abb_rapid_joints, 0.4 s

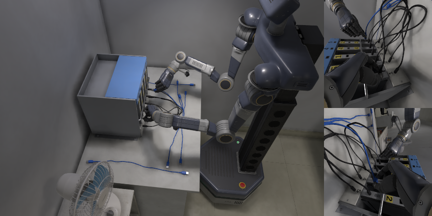R joints -45 24 62 90 33 -79 -126, 555 -92 148, 71 7 -70, -4 100 5, 2, tips 15 34 124, 16 59 126, 7 44 67, -10 42 59, -22 41 54. L joints 9 22 -9 77 48 -65 -114, 594 112 121, 68 -3 -73, 3 100 -2, 0, tips 17 -37 124, 16 -58 125, 7 -45 63, -10 -43 56, -22 -42 51. Torso joints 631. Base. Camera 391 948 1234, 8 -63 -77, -99 -11 -2
T_ROB_R: MoveAbsJ [-44.6,24.1,61.7,89.7,32.8,-78.8,-126.4], vmax, fine, tool0;
T_ROB_R: g_MoveTo 2.2;
T_ROB_R: Set_thumb [15.1,34.3,124.5];
T_ROB_R: Set_index [15.5,59.2,126.1];
T_ROB_R: Set_middle [6.8,43.9,66.9];
T_ROB_R: Set_ring [-9.9,41.5,59.2];
T_ROB_R: Set_little [-21.6,40.6,53.6];
T_ROB_L: MoveAbsJ [9.4,21.9,-8.7,77.4,47.6,-64.9,-113.8], vmax, fine, tool0;
T_ROB_L: g_MoveTo 0.0;
T_ROB_L: Set_thumb [16.9,-36.8,123.9];
T_ROB_L: Set_index [15.8,-58.1,124.9];
T_ROB_L: Set_middle [6.9,-45.4,62.5];
T_ROB_L: Set_ring [-9.7,-42.9,55.7];
T_ROB_L: Set_little [-21.8,-41.6,50.9];
Set_torso [631.1];
Set_base [0.0,0.0,0.0];

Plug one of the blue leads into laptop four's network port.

T_ROB_R: MoveAbsJ [-44.5,24.3,61.6,89.5,32.7,-78.8,-126.5], vmax, fine, tool0;
T_ROB_R: g_MoveTo 0.0;
T_ROB_R: Set_thumb [15.2,40.6,122.6];
T_ROB_R: Set_index [16.6,53.1,124.0];
T_ROB_R: Set_middle [6.8,44.0,66.2];
T_ROB_R: Set_little [-20.9,40.5,53.1];
T_ROB_L: MoveAbsJ [9.9,24.3,-8.6,74.3,49.4,-66.3,-116.4], vmax, fine, tool0;
T_ROB_L: Set_thumb [17.4,-51.3,118.7];
T_ROB_L: Set_index [18.8,-42.6,119.0];
T_ROB_L: Set_middle [6.8,-45.4,62.5];
T_ROB_L: Set_ring [-9.8,-42.2,55.9];
T_ROB_L: Set_little [-21.5,-41.6,50.9];
Set_base [0.1,0.0,0.0];
